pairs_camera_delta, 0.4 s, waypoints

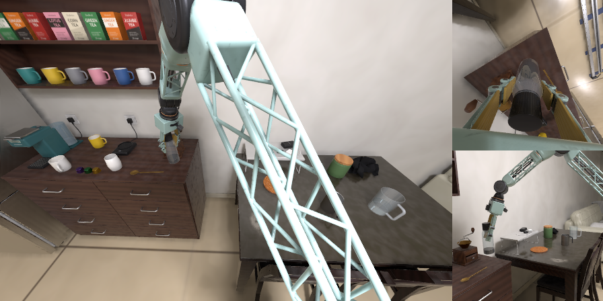R -347 -29 930, -26 63 73, -62 48 -63, 71. Base. Camera 859, 0 -80 -61

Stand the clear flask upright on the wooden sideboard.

position x=-147 y=-17 z=+35 rotation rx=+1.1 ry=+3.7 rz=+4.2 grip=-10 | base forward=+0 left=+0 turn_left=+0.0
